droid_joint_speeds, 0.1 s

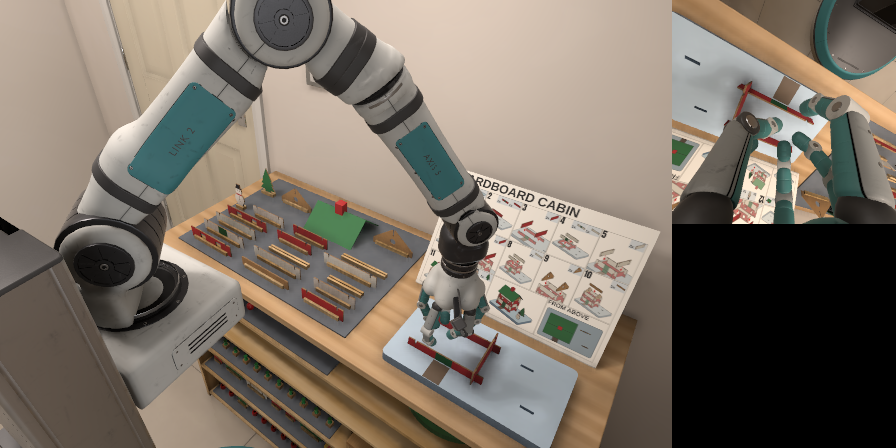R joints 46 36 108 1 36 -106, 415 -362 932, 1 1 -100, 50 86 1, 20, tips 0 -17 146, 41 -13 147, 11 15 147, -11 15 147, -41 -13 147. Torso joints 760. Base. Camera -161 -499 1577, 67 45 -59, 55 -84 -1

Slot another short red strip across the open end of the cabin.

[-0.23, -0.24, 0.55, 0.00, -0.33, 0.93, 0.88, 0.000, 0.000, 0.000, 0.000, 0.000, 0.000, 0.000, 0.000, 0.000, 0.000, 0.000, 0.000, 0.000, 0.000, 0.000, 0.000, 0.000, 0.000, 0.00]
